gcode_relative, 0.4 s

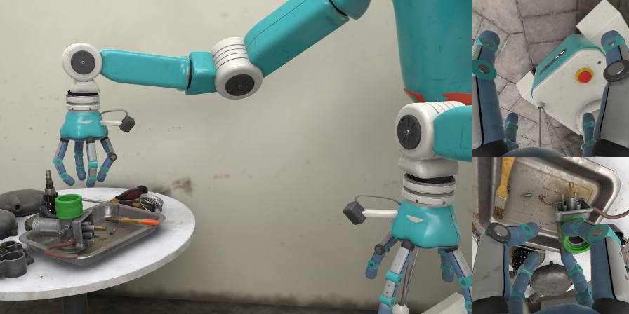R 497 -609 130, 5 2 -100, 99 -12 5, 40, tips 0 -26 123, 27 0 123, 0 28 123, -28 0 123. L 288 -40 67, 0 1 -100, 0 -100 -1, 126, tips 0 73 123, 73 0 123, 0 -73 123, -73 0 123. Camera 831 262 396, -60 -76 -25, -78 62 0

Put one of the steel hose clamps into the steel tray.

T1 G91 G1 X-74.6 Y-30.6 Z-0.8 A6.7 B-0.8 C-14.3 S29.0
T1 M100 (thumb) 0.0 0.5 -1.0
T1 M100 (index) -2.7 0.0 -2.0
T1 M100 (middle) 0.0 -2.6 -0.8
T1 M100 (ring) 3.2 0.0 -0.8
